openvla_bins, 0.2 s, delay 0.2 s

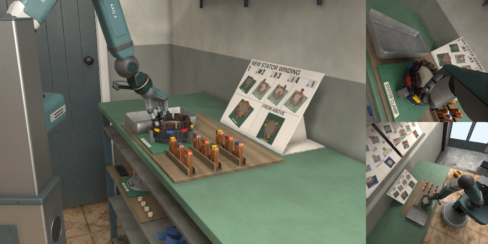R -80 2 1249, 13 98 18, 68 -22 70, 0, tips 16 36 124, 16 56 125, 6 44 68. Base. Camera 462, -1 -96 -29

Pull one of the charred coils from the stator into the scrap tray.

127 110 123 128 128 128 1 128 128 128 128 128 128 128 128 127 128 128 128
